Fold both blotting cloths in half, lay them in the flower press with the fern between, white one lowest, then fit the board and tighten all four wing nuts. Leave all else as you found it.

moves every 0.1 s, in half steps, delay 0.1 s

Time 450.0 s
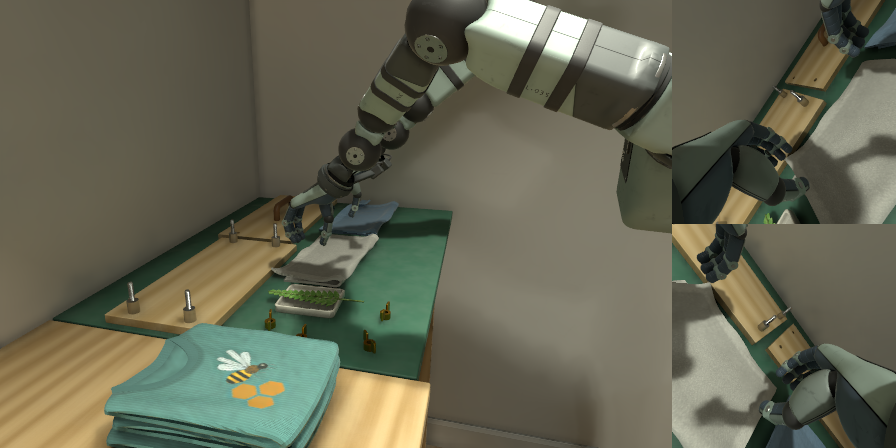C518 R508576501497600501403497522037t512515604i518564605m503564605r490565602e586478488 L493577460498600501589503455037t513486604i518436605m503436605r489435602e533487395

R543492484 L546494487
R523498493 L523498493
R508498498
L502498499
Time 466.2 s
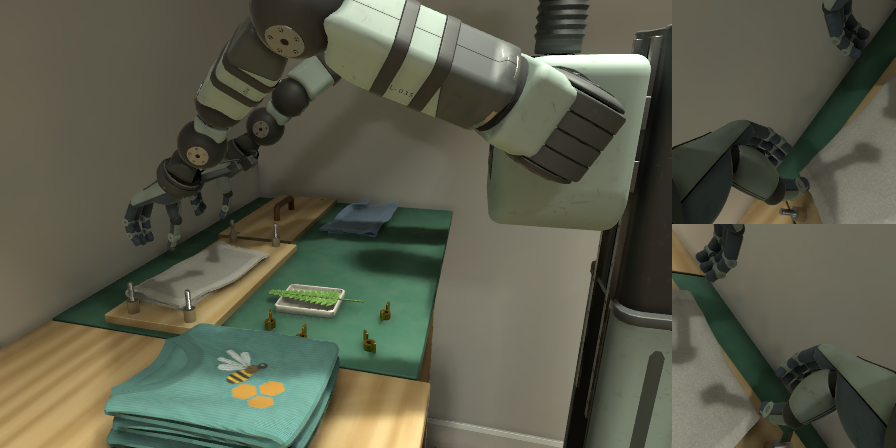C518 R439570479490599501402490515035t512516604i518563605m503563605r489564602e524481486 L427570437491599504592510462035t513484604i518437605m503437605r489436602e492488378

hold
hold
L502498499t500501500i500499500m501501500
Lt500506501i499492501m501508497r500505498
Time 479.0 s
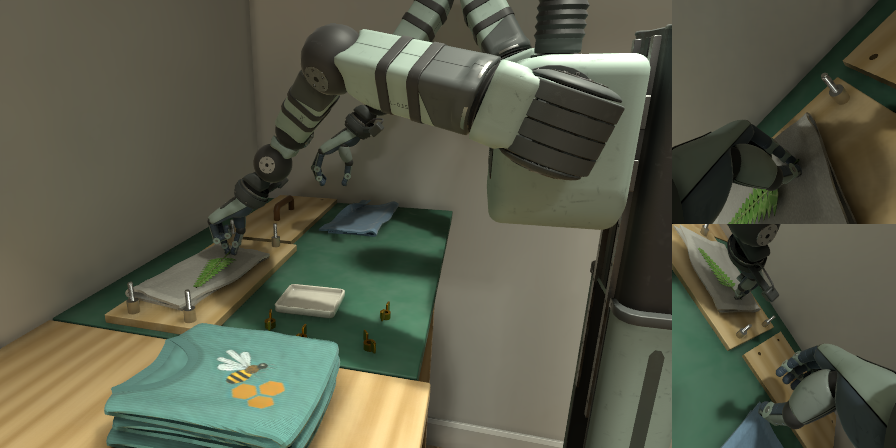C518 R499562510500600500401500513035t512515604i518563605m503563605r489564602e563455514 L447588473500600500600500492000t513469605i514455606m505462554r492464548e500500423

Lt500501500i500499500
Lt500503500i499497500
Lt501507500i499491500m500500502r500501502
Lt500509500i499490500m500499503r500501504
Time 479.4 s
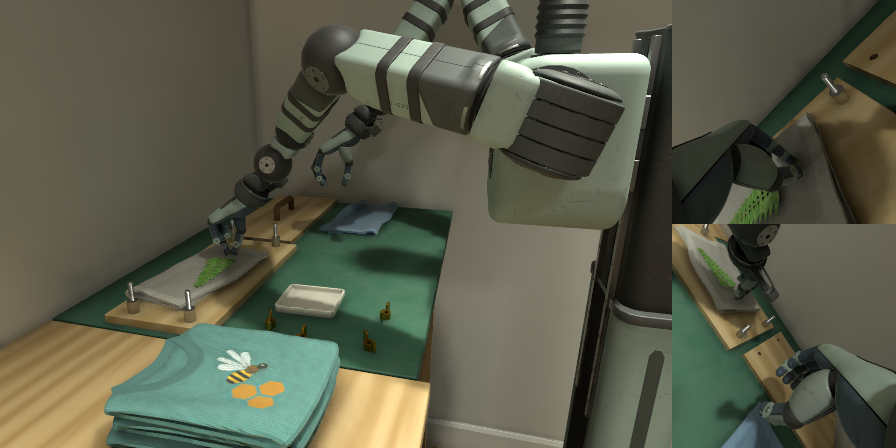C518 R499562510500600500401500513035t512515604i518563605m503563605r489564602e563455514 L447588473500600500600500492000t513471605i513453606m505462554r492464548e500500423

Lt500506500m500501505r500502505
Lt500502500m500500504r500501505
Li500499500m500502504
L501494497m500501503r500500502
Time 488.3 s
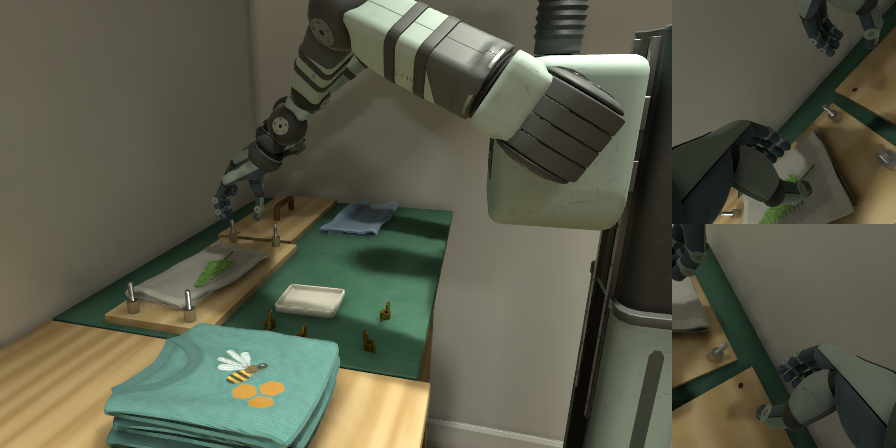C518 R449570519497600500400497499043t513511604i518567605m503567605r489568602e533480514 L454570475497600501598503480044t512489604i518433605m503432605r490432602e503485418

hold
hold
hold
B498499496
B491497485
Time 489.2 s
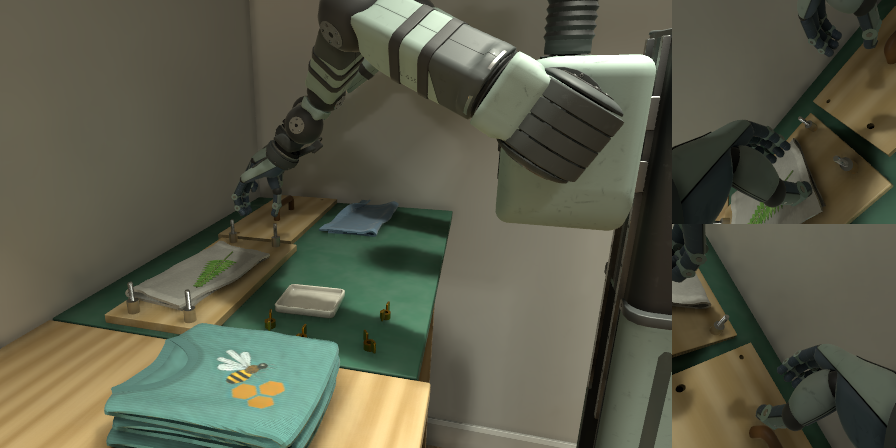C518 R468570533498600501401498510043t513511604i518567605m503568605r489568602e556479521 L468570489497600501595503470044t512489604i517433605m504432605r490432602e514485429

B458488430
B459488432
B463489438
B469491447
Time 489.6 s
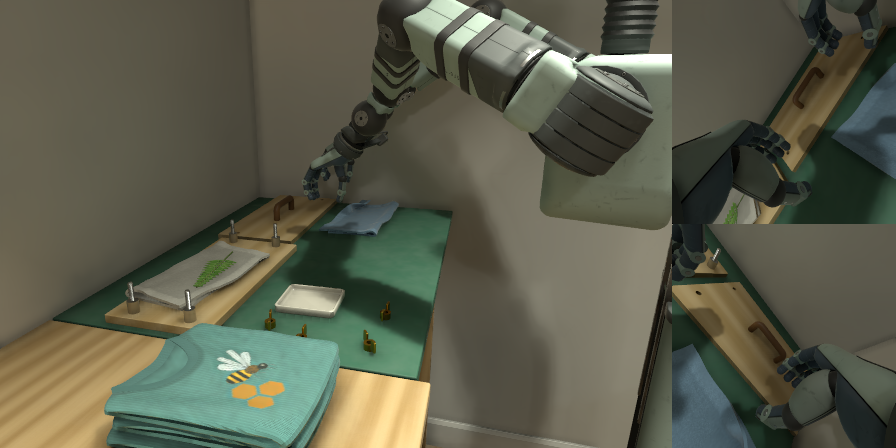C518 R512570556497600501405497530043t513511604i518567605m503568605r489568602e594480525 L503570513497600501587503451044t512489604i517433605m504432605r490432602e534485444

B477494461
R495500497500500500500 B487496477
hold
hold
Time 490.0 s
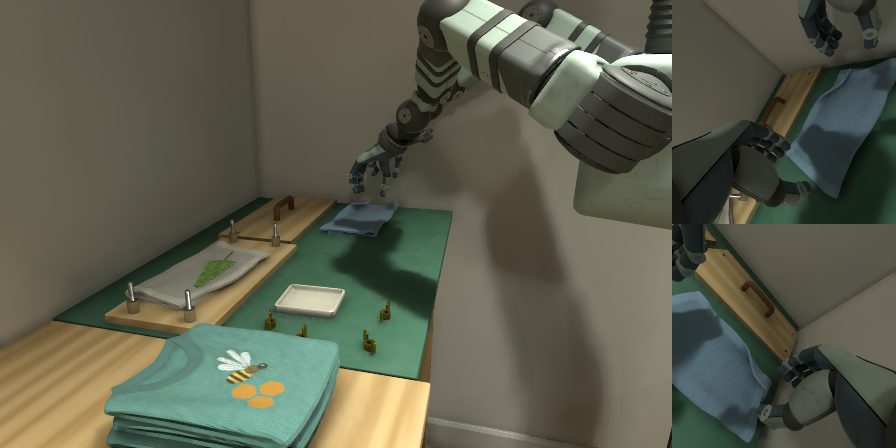C518 R534570563497600501408497540043t513511604i518567605m503568605r489568602e608480525 L520570521497600502582503443044t512489604i517433605m504432605r490432602e542486449

hold
hold
hold
hold
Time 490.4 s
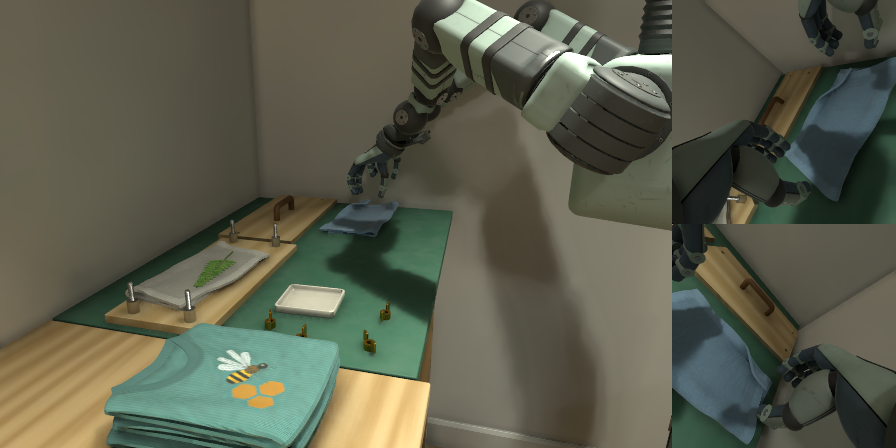C518 R532570563497600501408497539043t513511604i518567605m503568605r489568602e608480525 L519571521498600501582503443044t512489604i517433605m504432605r490432602e542485448

hold
hold
hold
hold
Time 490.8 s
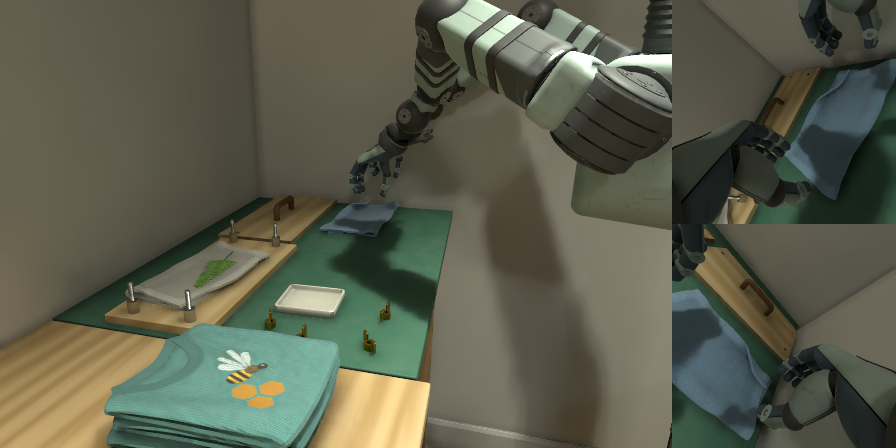C518 R533570563497600501408497539043t513511604i518567605m503568605r489568602e608480525 L520570521498600502582503443044t512489604i517433605m504432605r490432602e542485449

R508518498500502500500 L503518501500502500500
R514542498500504500500 L504542507
R519570500500508500500 L504568513500504500500
R521582499500508500500 L503580516502504499500
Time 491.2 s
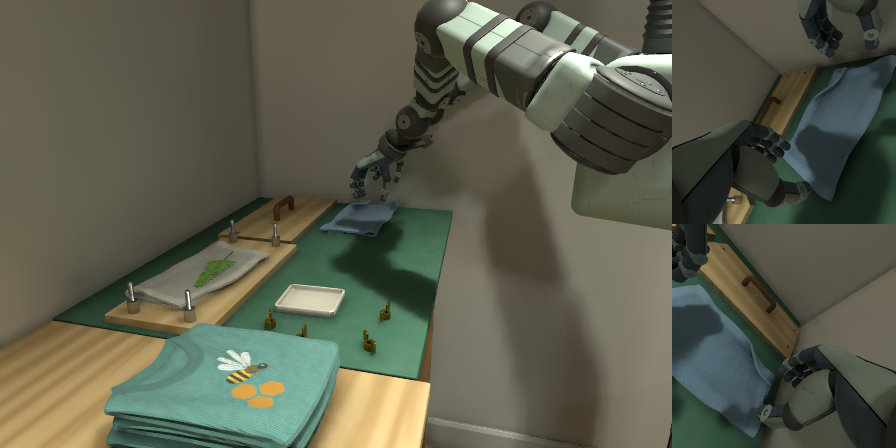C518 R535576563497600501409497541043t513511604i518567605m503568605r489568602e607484527 L520577522498600501581503442044t512489604i517433605m504432605r490432602e542491452

R516572499 L504572511502504499500
R508548498502502499500 L503550501e494548513
R503522497 L503524497e493530504
R501506496
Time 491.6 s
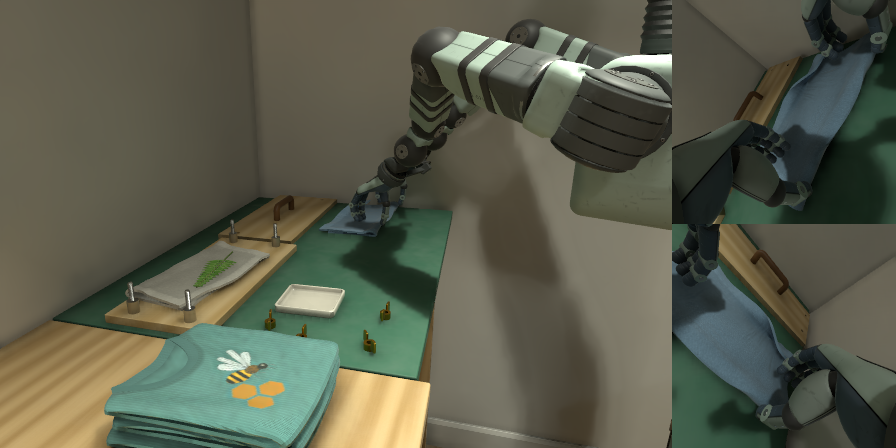C518 R537590563498600501410498544043t513511604i518567605m503568605r489568602e605491529 L521591524498600502580503440044t512489604i517433605m504432605r490432602e542500454

L501498496
hold
hold
R499500498 L499500498
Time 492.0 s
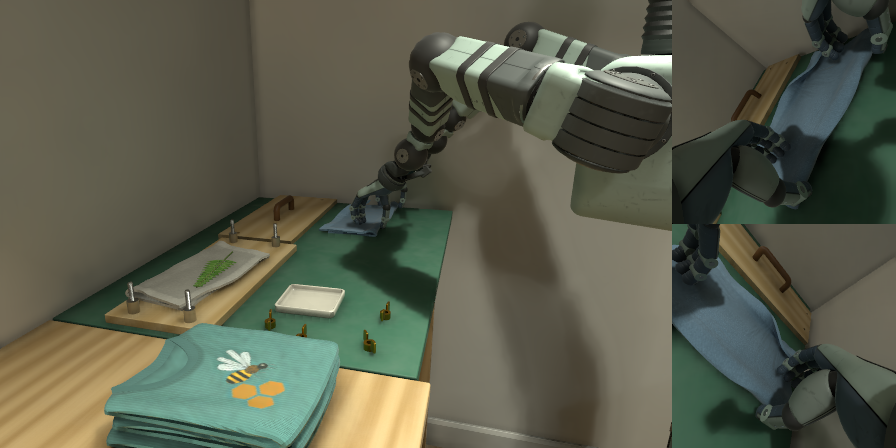C518 R537590563498600501410497544043t513511604i518567605m503568605r489568602e604491529 L521591524498600502580503440044t512489604i517433605m504432605r490432602e542500454

R501502496 L499502498
R501504496 L501504497
R501504497 L501504496
R499504498 L501504496
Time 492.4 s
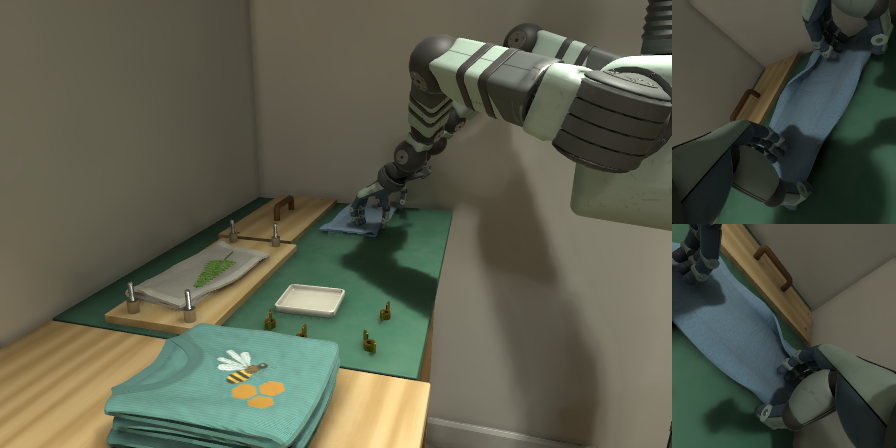C518 R537592563498600501410497544043t513511604i518567605m503568605r489568602e604492529 L521592524498600502580503440044t512489604i517433605m504432605r490432602e542501455

R499502498t500502500i500498500m500498500r500499500 L501504497t500498500i500501500m500502500r500502500
Rt500505500i500495500m500495500r500495500 L499502498t500495500i500505500m500505500r500505500
R501498497t500505500 Lr500505500
Rt500505500i500495500m500495500r500495500 Lt500495500i500505500m500505500r500505500
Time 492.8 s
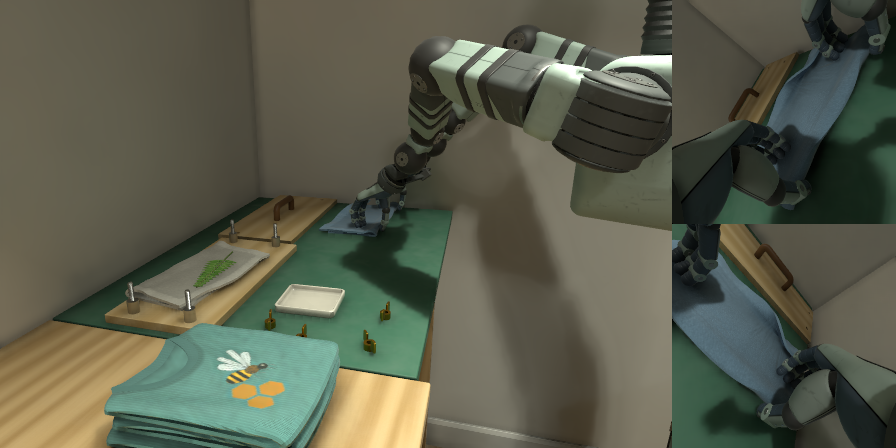C518 R537592563498600501410497544036t513515604i518563605m503564605r489564602e604492529 L520593524498600502580503440037t513486604i517436605m504436605r490435603e542502455

Rt500504500i500495500m500495500r500495500 Lt500496500i500505500m500505500r500506500
Rt500504500i500495500m500495500 Lt500496500m500505500r500506500
Rt500504500i500495500m500495500r500496500 L501500497t500496500i500504500m500505500r500506500
Rt500504500i500495500m500495500r500496500 L501504497t500496500i500505500m500505500r500506500
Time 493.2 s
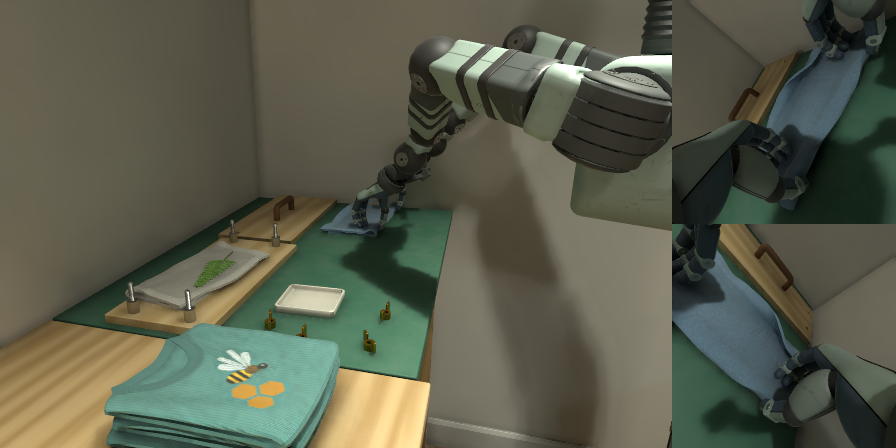C518 R537592563498600501410497544026t513519605i518558605m503558605r489559602e604492529 L520593524498600502580503440028t513481604i517441605m504441605r490442603e542502455

Rt500504500i500495500m500495500r500496500 L501506497t500496500m500505500r500506500
R501500497t500504500i500495500m500495500r500496500 L501506497t500496500i500505500m500505500r500506500
R501504497t500504500i500495500m500495500r500496500 Lt500495500i500505500m500505500r500506500
R499504498t500504500i500495500m500495500r500496500 L503506495i500505500m500505500r500506499
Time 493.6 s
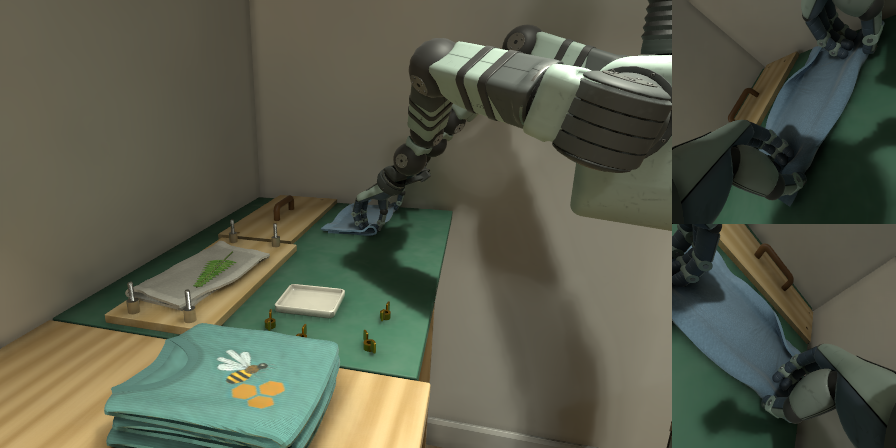C518 R537593563498600501410497544016t513524605i518552605m503552605r489554602e604492529 L520593525497600502580503440019t513477605i517445606m504445606r490449603e542503455

R499504498t500505500i500495500m500495500r500496500 Lt500495500i500506500m500506500r500506499
R501506497t499505500i500494500m500495500r500496500 Lt500495500i500507500m500506500r500506500
R501506497t499505500i500494500m500494500r500496500 Lt500495500i500508499m500506499r500505500
R501504497500500500500t500506499i500493499m500494499r500496500 Lt500494500i500509499m500507499r500505500
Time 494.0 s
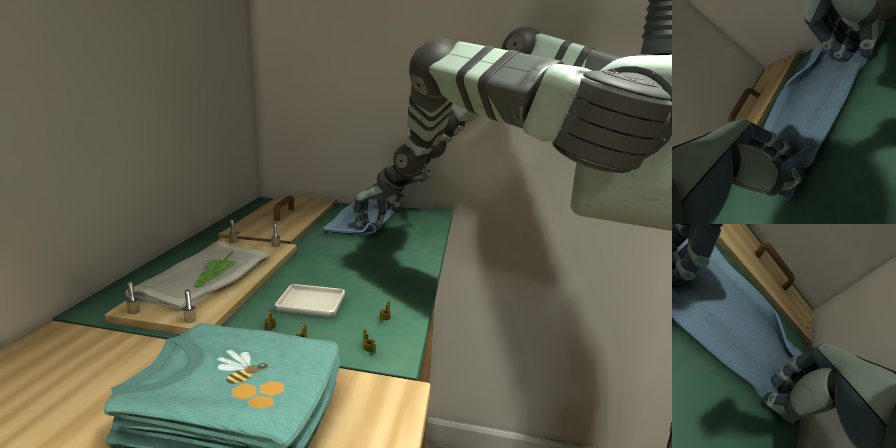C518 R537593564497600502410497544008t512527605i518547606m503547606r489549602e603493530 L520593525497600503580504440011t513473605i517449607m503450606r490456603e542503455

R503506495t500507499i500492498m500493499r500496500 Lt500494500i500509499m500507499r500506499
Rt500508499i500493498m501494499r500495500 Lt500493499i500504499
Rt501503500i499496499m501494500r500495500 Lt499491499m500501499
Rt501508498i499496499m501498499r500494500 Lt500492498i500508498m500504498
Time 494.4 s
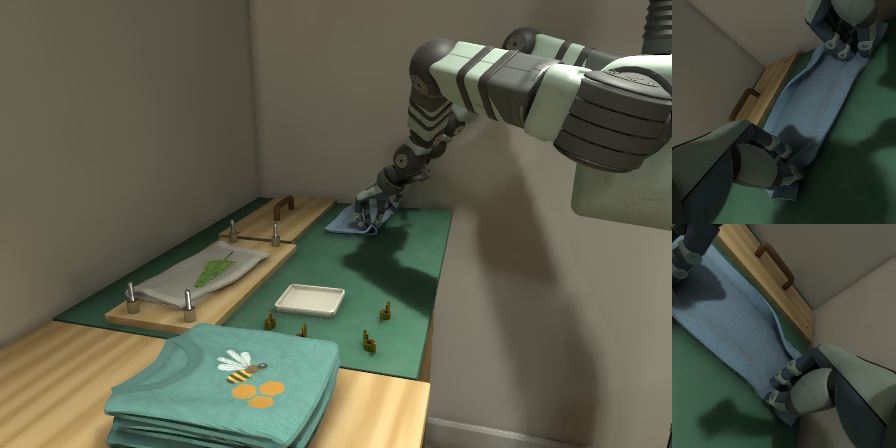C518 R537593564497600502411497544002t512528606i519543606m503542606r489544602e603493530 L520593525497600503580504440006t513470606i518451607m503452607r489460602e542503455

Rt502516495i498492497m500496498r500494500 Lt500486495i500512496m500506497r500502500
R503506497t502523492i498488495m500494496 L504506494t501480492i499516495m500509497
Rt503522492 Lt501479491i498516494
hold
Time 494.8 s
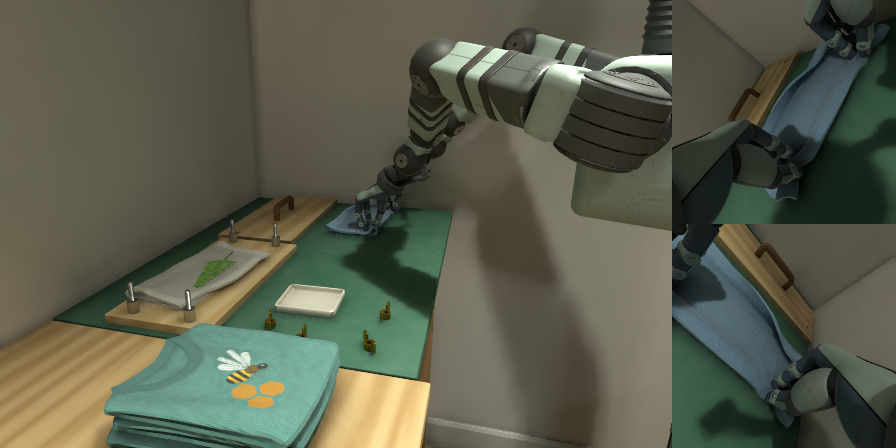C518 R537593563497600502410497544000t510530605i514542605m502542606r489539602e603494530 L520593525497600503580504440003t513469605i517454606m503453606r489460603e542503455

hold
hold
R502482499 L500484494
R499458503 L498460494
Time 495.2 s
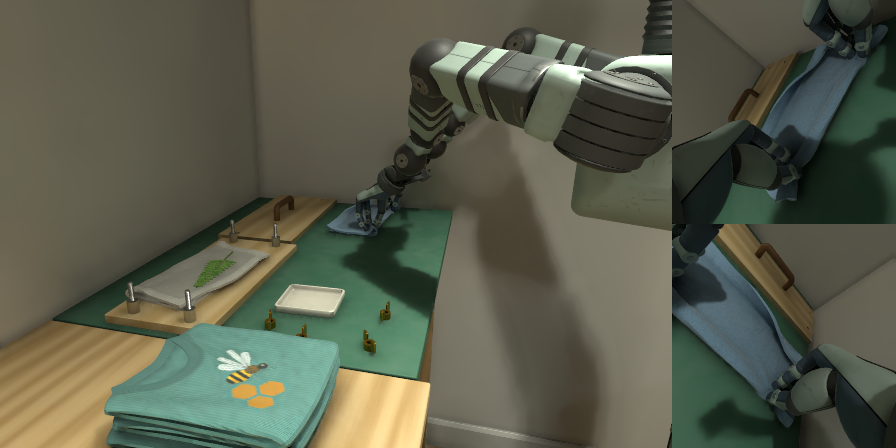C518 R537592563498600501410497544000t510530605i514542605m502542606r489538602e604492529 L520592525498600502580503440002t511469605i514455606m502454606r489460603e542502455

R495428504 L492428496
R491404505 L491408497498500501500
R489394504 L489398497i503514495m501506497
R488396502500502500500 L487398498
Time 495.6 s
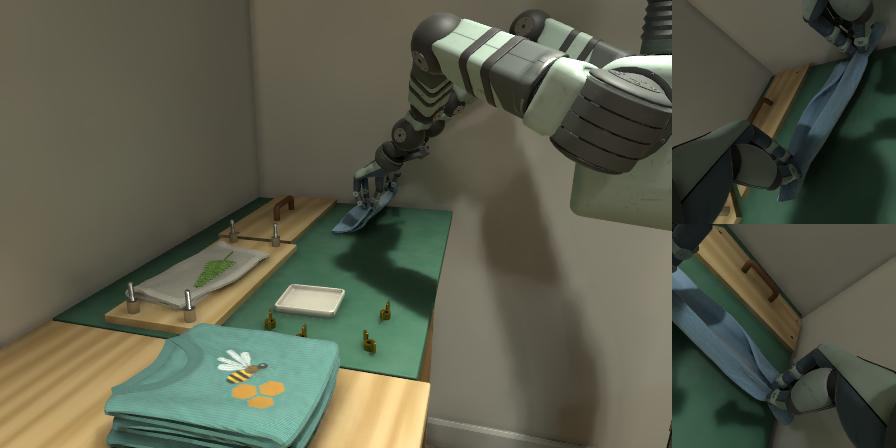C518 R535572565498600501410497544000t511530605i514542605m502542606r489538602e607482526 L518572525498600501580503440002t513470605i517455606m503455606r489461603e542490451

R489400493 L485400492
R493406479500506500500 L485406480500504500500
R502424449500510500500 L489424453500510500500
R512444420500516500500 L491444429500516500500
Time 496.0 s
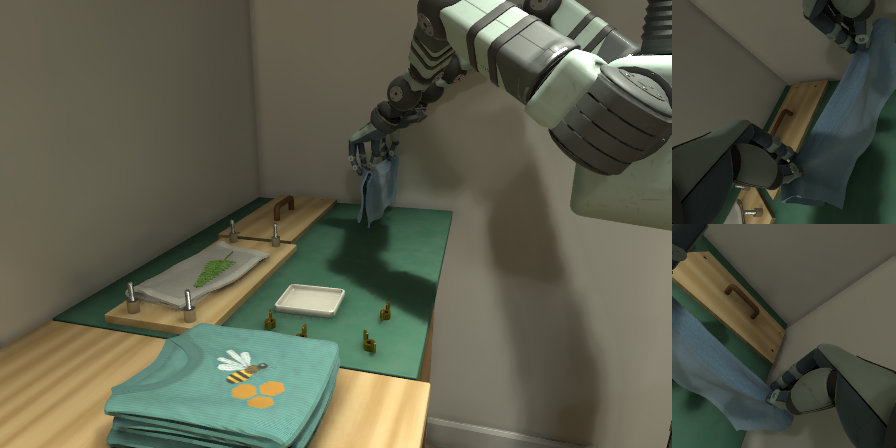C518 R534556561497600501413497548000t511530605i514542605m502542606r489538602e611470519 L515555521498600501578503437002t514470605i520455606m503455606r489462603e541478442

R519464405500518500500 L495464415500518500500t501478492m501507497
R522478400500518500500 L497478413500518500500e455468416
R522484400500520500500 L499484414499520498500
R523486402500520500500 L500484416497520499500
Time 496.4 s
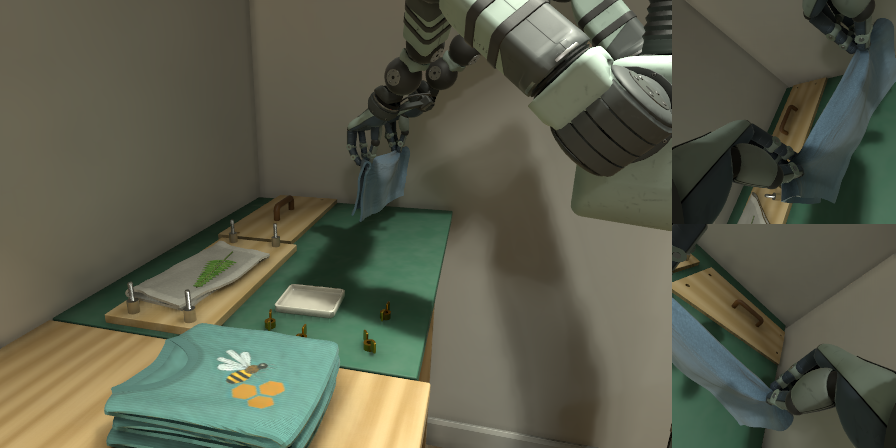C518 R538550540497600502420497560000t510530605i514542605m502542606r489538602e614459505 L515550503498600502568503427002t515469606i520455606m503454606r489462602e533469423

R523484402500518500500 L500484416498518501500t500477491i497514494m501508496
R522484406498518501500 L501484420500518500500
R519488424497516499500 L502486434500514500500
R514492447499510498500 L502490455500510500500
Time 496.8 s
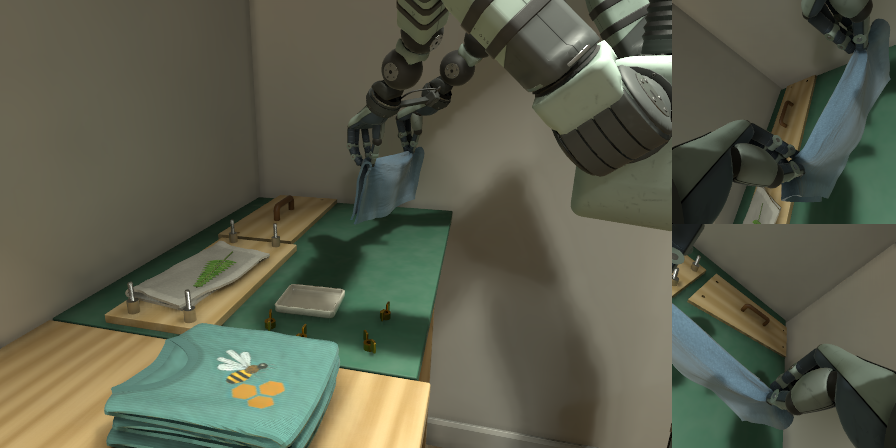C518 R543546520498600502429497571000t510530605i514542605m502542606r489538602e615453491 L515546486498600502558503418002t517469606i524456606m504454606r489462602e528465405

R506496475 L501496479i493513495
hold
hold
Li497514494
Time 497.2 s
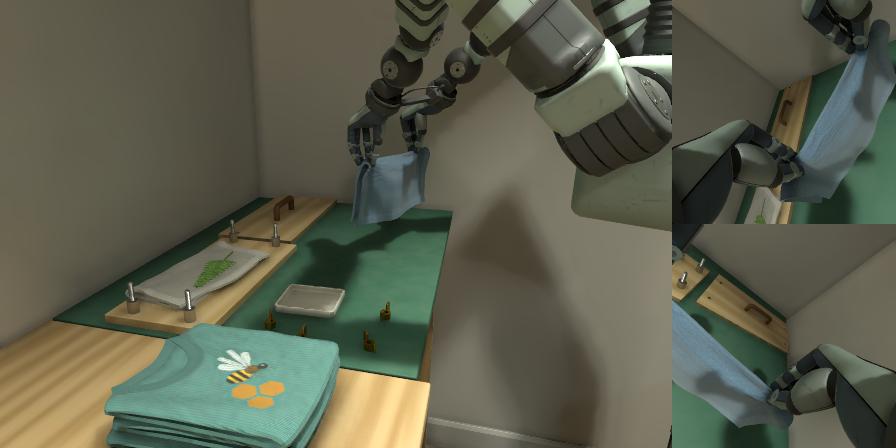C518 R543546518499600502430498571000t510530605i514542605m502542606r489538602e615452488 L515546484499600502557502418001t515470606i519455606m504456606r489462602e528465402

hold
R504498499 L503498497500502500500
hold
Li493513495
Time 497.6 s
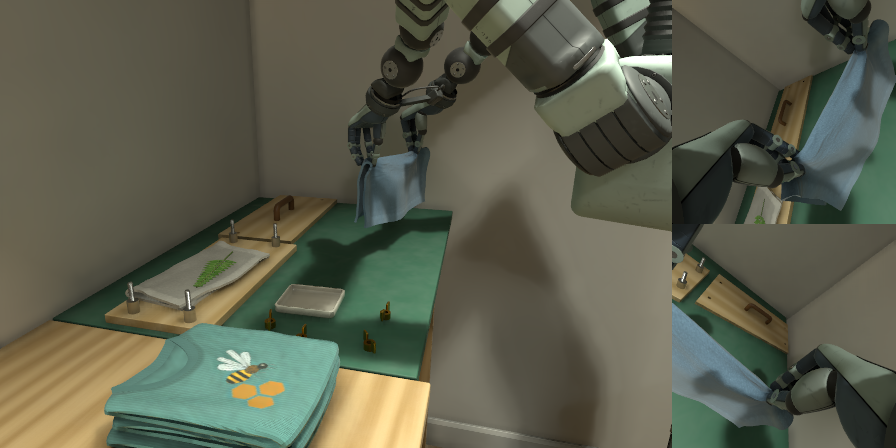C518 R543546518499600502430498571000t510530605i514542605m502542606r489538602e615452488 L515546484499600502556502417001t516470606i524456606m504455606r489462602e528465402

hold
hold
hold
Li498515494
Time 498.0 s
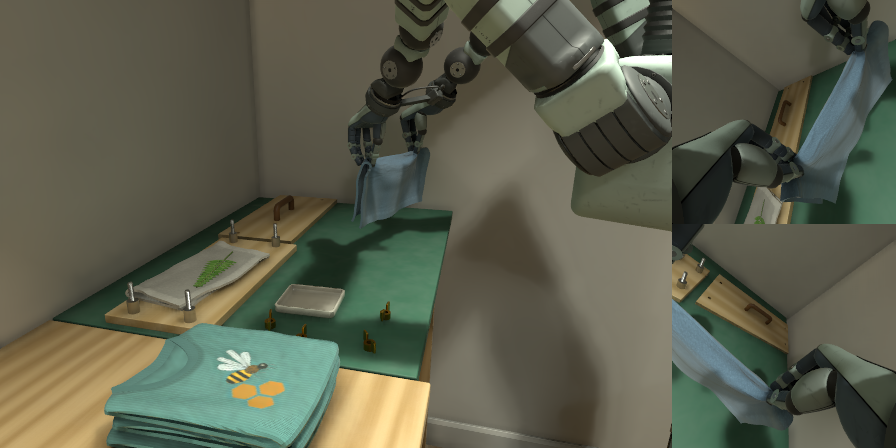C518 R543546518498600502430498571000t510530605i514542605m502542606r489538602e615452489 L515546484499600502556502417001t514469606i518455606m504456605r489462602e528465402

hold
hold
hold
hold
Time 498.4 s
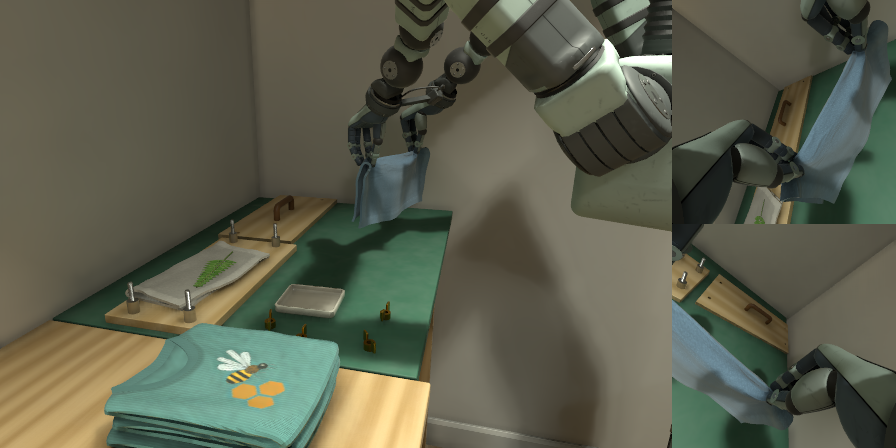C518 R543546518499600502430498571000t510530605i514542605m502542606r489538602e615452489 L515546484499600502556502417001t515470606i520455606m504456605r489462602e528465402

hold
hold
hold
hold
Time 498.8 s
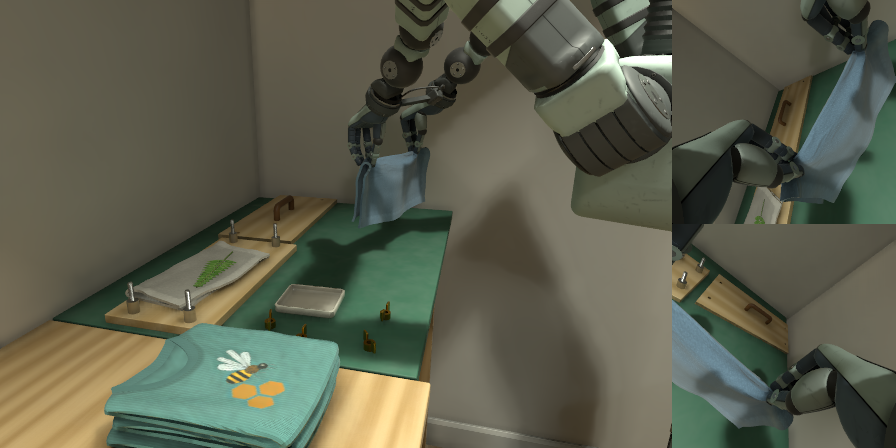C518 R543546518499600502430498571000t510530605i514542605m502542606r489538602e615452489 L515546484499600502556502417001t515470606i520455606m504456605r489462602e528465402

hold
hold
hold
hold
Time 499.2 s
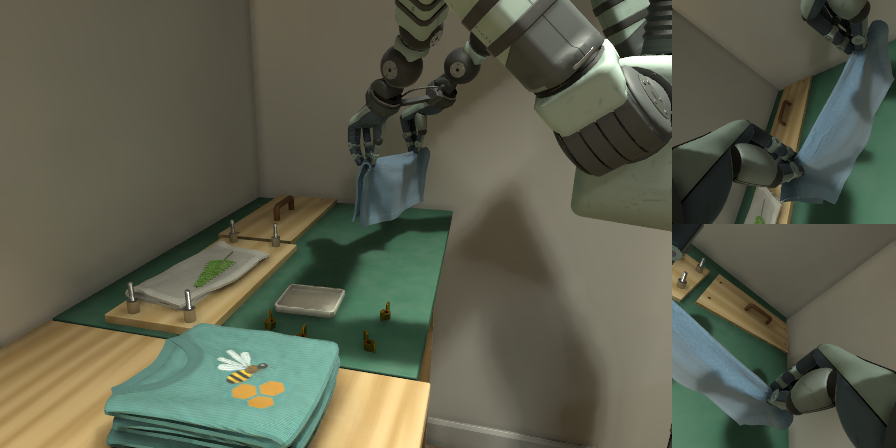C518 R543546518499600502430498571000t510530605i514542605m502542606r489538602e615452489 L515546484499600502556502417001t515470606i520455606m504456605r489462602e528465402

hold
hold
hold
hold
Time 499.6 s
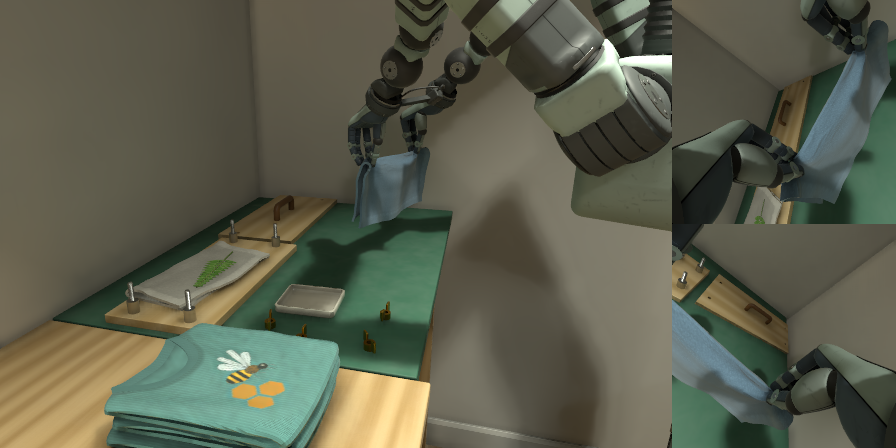C518 R543546518499600502430498571000t510530605i514542605m502542606r489538602e615452489 L515546484499600502556502417001t515470606i520455606m504456605r489462602e528465402

hold
hold
hold
hold
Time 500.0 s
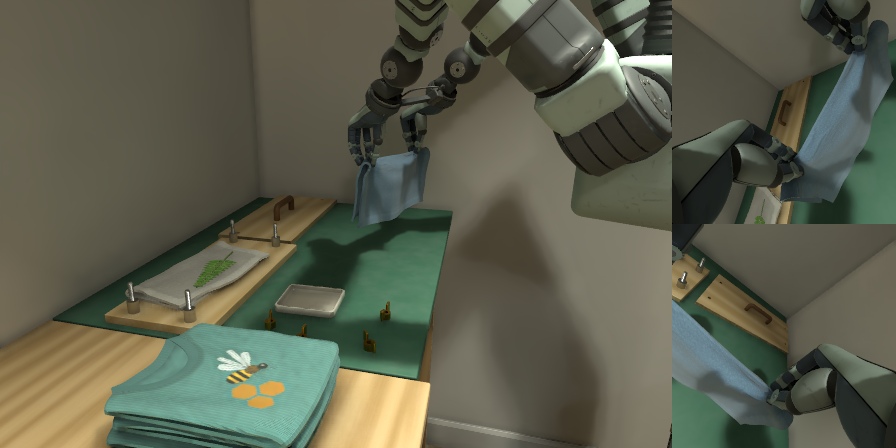C518 R543546518499600502430498571000t510530605i514542605m502542606r489538602e615452489 L515546484499600502556502417001t515470606i520455606m504456605r489462602e528465402

hold
hold
hold
hold
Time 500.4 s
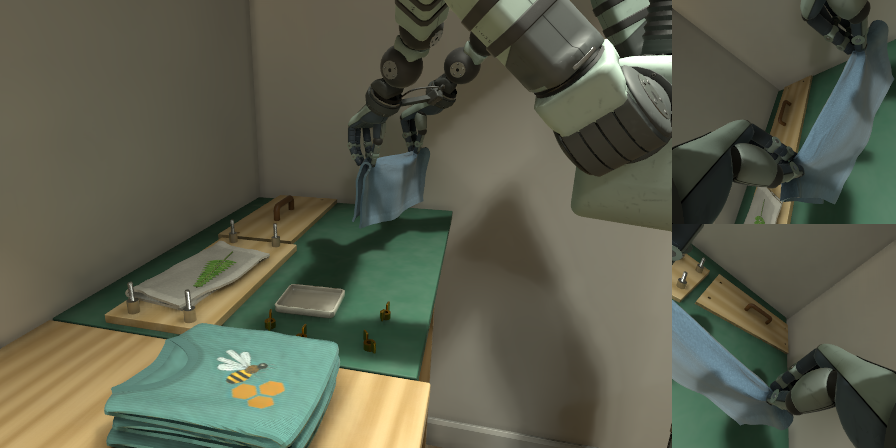C518 R543546518499600502430498571000t510530605i514542605m502542606r489538602e615452489 L515546484499600502556502417001t515470606i520455606m504456605r489462602e528465402

hold
hold
hold
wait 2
B501500501
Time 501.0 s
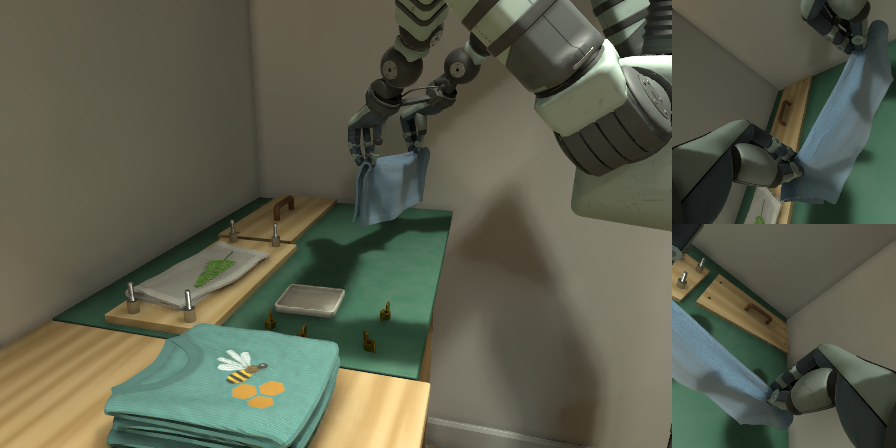C518 R543546518499600502430498571000t510530605i514542605m502542606r489538602e615452489 L515546484499600502556502417001t515470606i520455606m504456605r489462602e528465402

B504503510
B510509524
B516516541
B522521554
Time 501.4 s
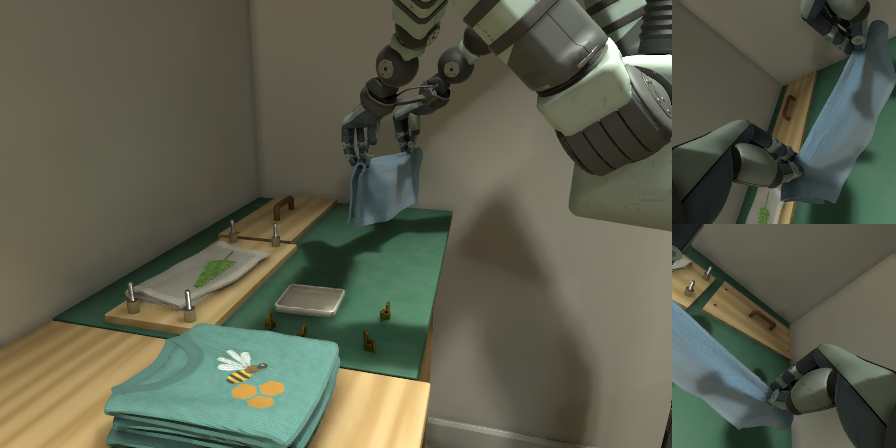C518 R533546513498600501425497566000t510530605i514542605m502542606r489538602e605453488 L508546477498600501561502421001t515470606i520455606m504456606r489462602e524465395

B525524564
B527526569
B527527570
B526526567
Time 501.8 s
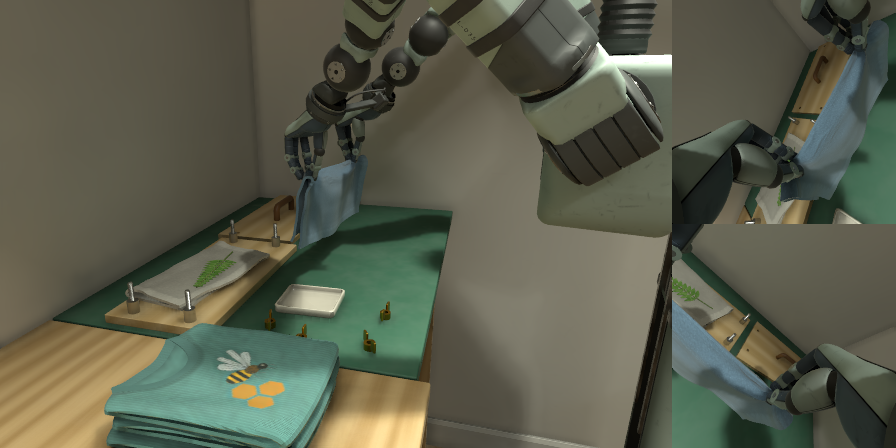C518 R500546490498600501414498550000t511530605i514542605m502542606r489538602e578452480 L482546450499600501576502435001t514469606i520456606m504456606r489462602e516465373

B523523560
B519518548
B514512534
B507506518
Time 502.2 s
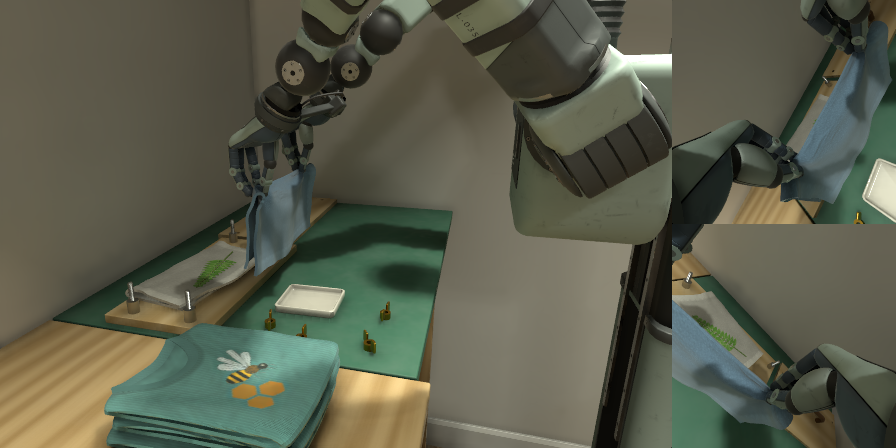C518 R480546468498600502407498537000t511530605i514542605m502542606r489538602e558452471 L468546426498600502585502447001t514469606i520456606m504455606r489462602e513465356

hold
hold
hold
hold
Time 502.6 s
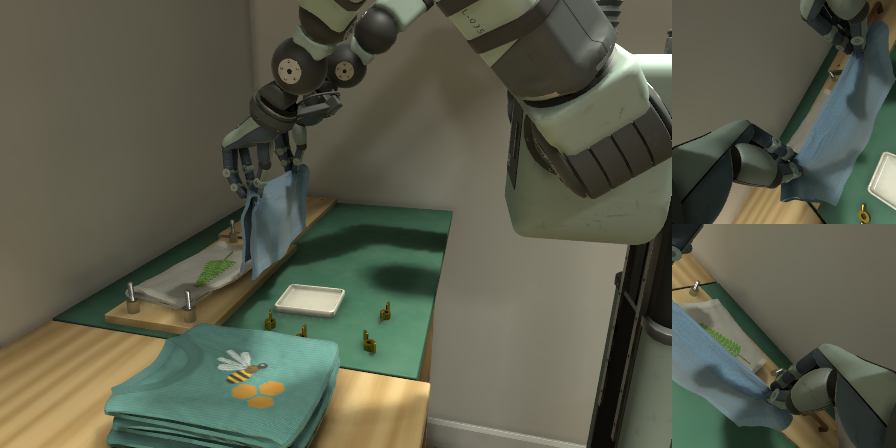C518 R480546468498600501407497536000t511530605i514542605m502542606r489538602e557452470 L469546426498600501585502447001t514469606i520456606m504455606r489462602e513465355

hold
hold
hold
hold
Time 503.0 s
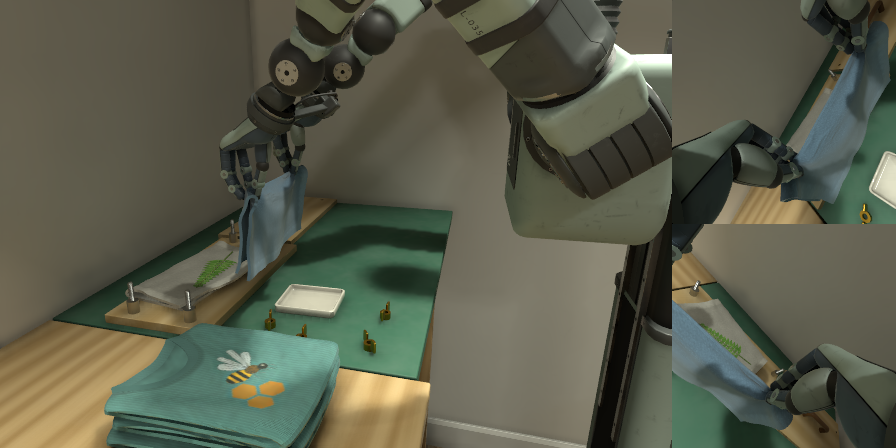C518 R479546467498600501407498536000t511530605i514542605m502542606r489538602e557452470 L468546425498600501585502448001t514469606i520456606m504455606r489462602e513465355

hold
hold
hold
hold
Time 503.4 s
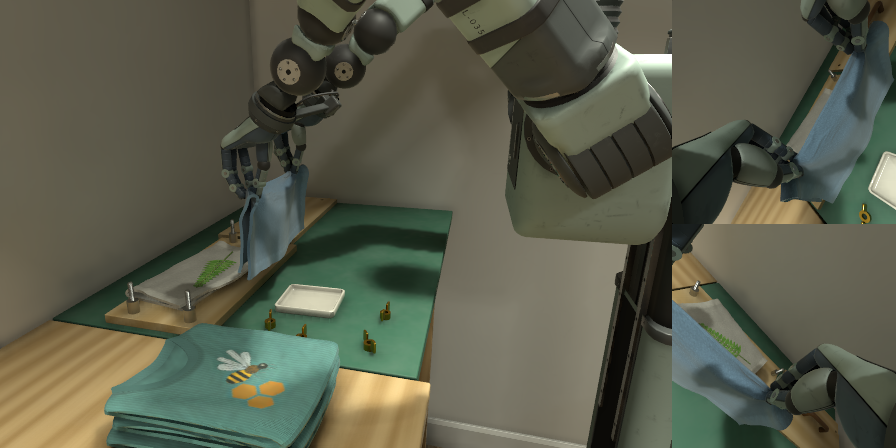C518 R479546467498600501407498536000t511530605i514542605m502542606r489538602e557452470 L468546425498600501585502448001t514469606i520456606m504455606r489462602e513465355

hold
hold
hold
hold
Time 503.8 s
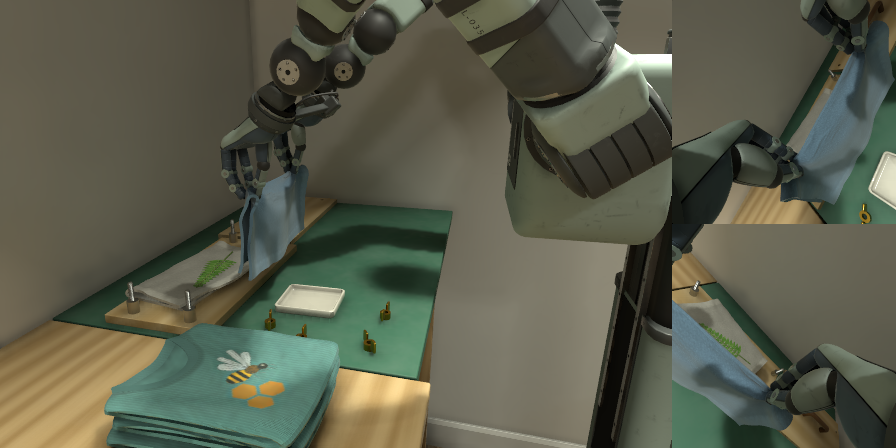C518 R479546467498600501407498536000t511530605i514542605m502542606r489538602e557452470 L468546425498600501585502448001t514469606i520456606m504455606r489462602e513465355

hold
R496520506 L494520506
R485542513501502502500 L483542514501500502500
R466554519 L463554521
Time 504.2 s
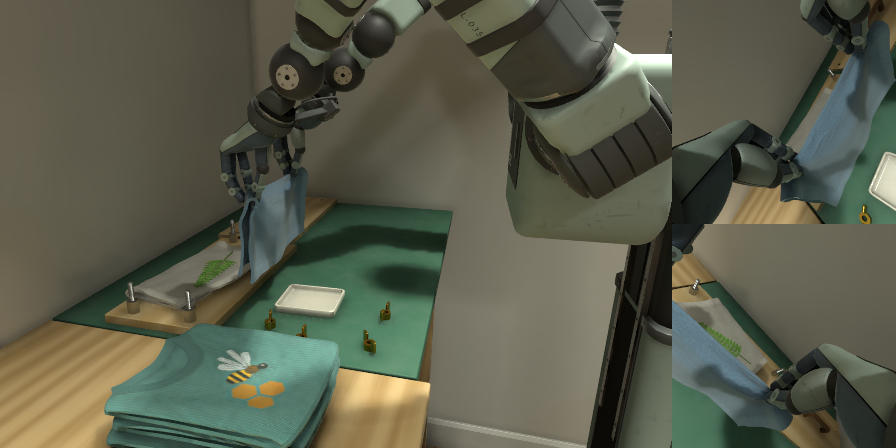C518 R477552469497600501407497537000t511530605i514542605m502542606r489538602e553455470 L465552427497600501585503448001t514469606i520456606m504455606r489462602e510468357

R451554523501500504500 L447554524503500503500
R440552522 L438550523504502505500
R437546521502500506500 L437544521
R437544519502500506500 L437544519502500506500
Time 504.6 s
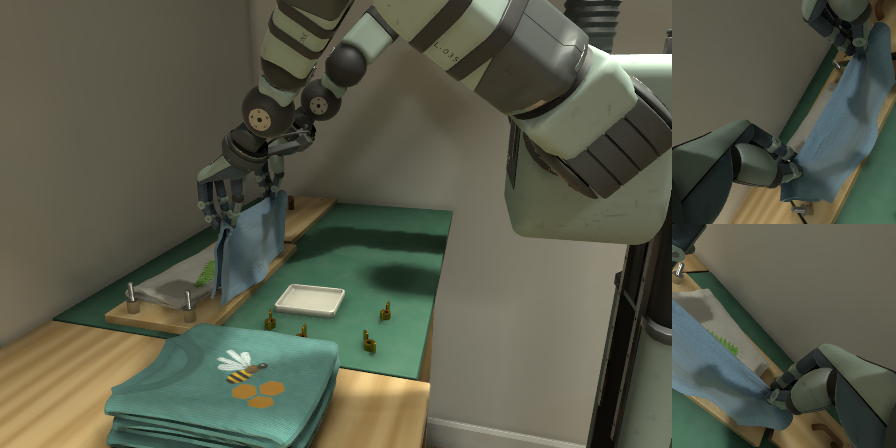C518 R465562473495600502407495537000t511530605i514542605m502542606r489538602e540464472 L453562431496600503585505447001t514469606i520456606m504455606r489462602e503476364

R437546519502500506500 L437546519504500505500
R439552520502500506500 L437550519504500505500
R440554517502500508500 L439552520504500507500
R442556517502500508500 L443556519504500507500
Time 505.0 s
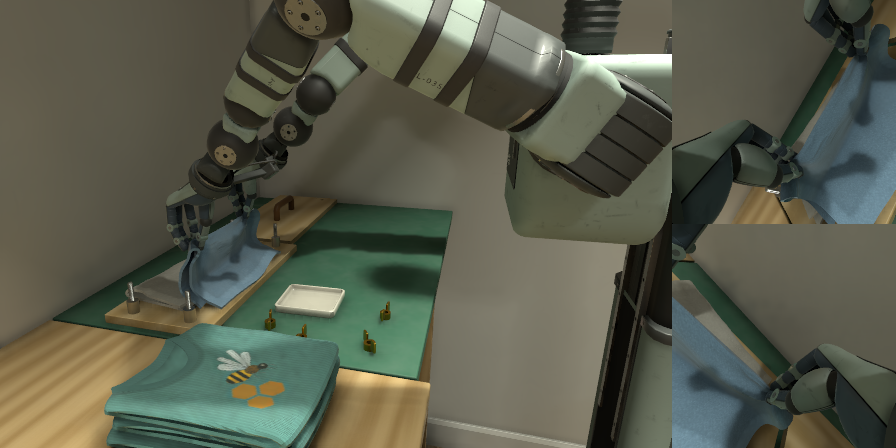C518 R451573477491600503407491537000t511530605i514542605m502542606r489538602e530478472 L439573435492600505585509448001t514469606i520456606m504455606r489462602e496487371

R446556516502500508500 L449556517504500507500
R458548512502498508500 L458548514504500507500
R472536509502500508500 L470536510504500507500i497514494m500507497
R487518504t503514495i503494498m501499499r500505501 L487518504t500485494i497508497m500502498r499495500
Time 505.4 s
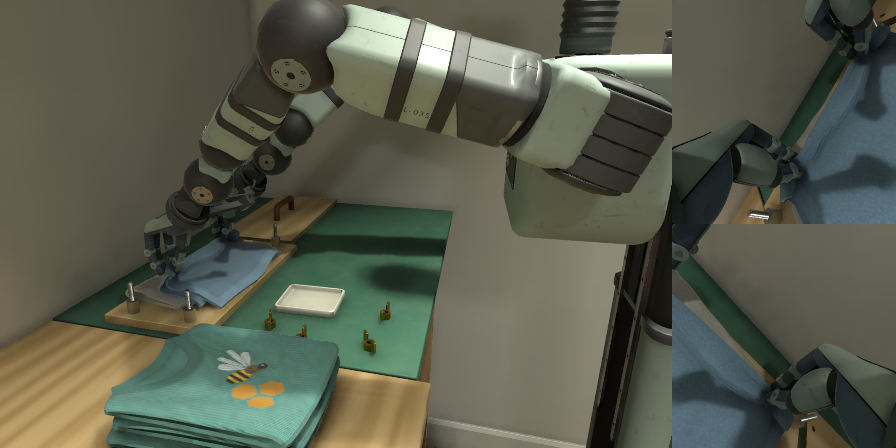C518 R441585480486599505408485536000t511530605i514542605m502542606r489538602e523491473 L429585438488599507584514448001t514469606i522456606m503455606r489462602e493498376

Rt502501498i503505500m501509500r499515502 Lt499499498i498497499m500494499r499484502
Rt501492499i502510499m500515499r499520502 Lt498509499i496488499m500488499r499483501
R503498501t500490499i501515499m501514499r500514499 Lt499511499i499484500m500488500r501486499
Rt500490500i500515500r501508499 Lt500512500i498487499r501492499
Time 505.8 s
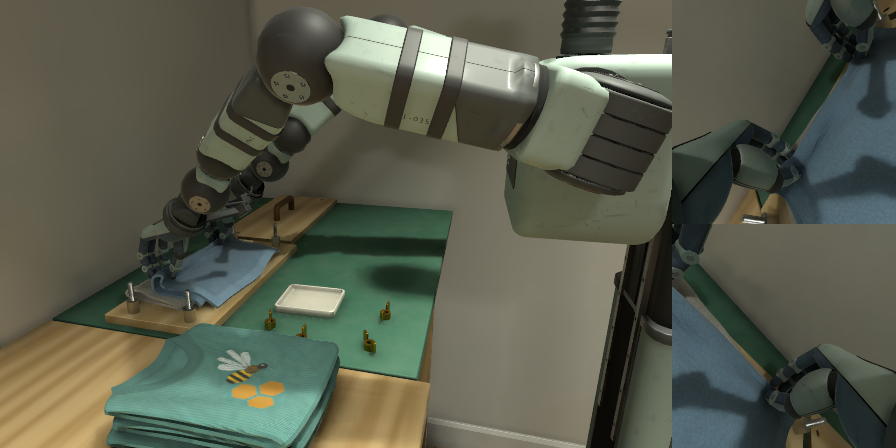C518 R440585480486599505408485537015t512525604i517550605m503554605r489555604e522492473 L429585438487599508584515448017t512475605i518446606m503445605r489446603e493499376

Rt500496500i500508500r501503498 Lt500505500i499495500m500497500r501496499
Ri500502500 Lt500501500
R504494499t500499500i500500501m500502500r500502500 L503496501m500499500r500498500
R506480498499500498500r500502500 L504482501499500498500t500501500
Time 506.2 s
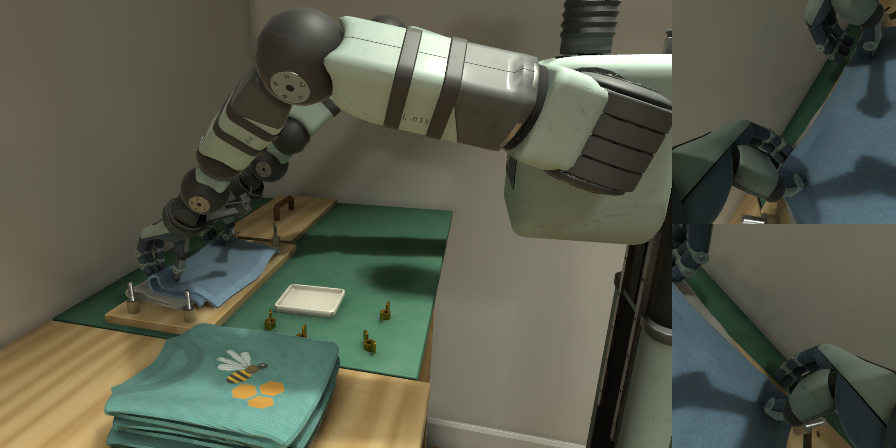C518 R440585480486599505408485537025t512520604i518559605m504558605r489559602e522492473 L428585438487599508584515448026t512480604i517441606m503442605r489442602e493499377

R506464500t500498500i500502500m500502500r500502500 L506462500i500499500e503486495
R508446499499500496500t500497501i500503500m500503501r500503500 L508444498497500497500t500503500i500497500m500497500r500497500
R510434499498500494500t500498501i500502500m500501501r500501500 L509436497496500495500t500501500i500499500m500499500r500499500
R510442499498500494500t500497500i500503500m500503500r500503500 L510442499496500495500t500503500i500497500m500496500r500496500
